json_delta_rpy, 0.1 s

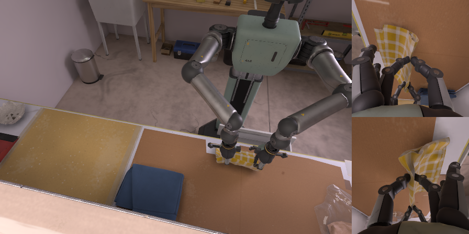R 601 -79 954, -4 14 -99, -100 -4 3, 0, tips 0 -7 146, 23 87 142, 0 9 148, -23 78 145. L 597 62 968, -1 -13 -99, 100 5 -1, 0, tips 0 9 146, 23 -77 145, 0 -6 148, -23 -78 145. Base. Camera 1161 -226 1979, -59 -13 -79, -22 97 1

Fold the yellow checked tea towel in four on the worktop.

{"right": {"position": {"x": -1.1, "y": 0.1, "z": 1.4}, "rotation": {"roll": 0.1, "pitch": -0.1, "yaw": 0.0}}, "left": {"position": {"x": -1.1, "y": 0.0, "z": 1.3}}}
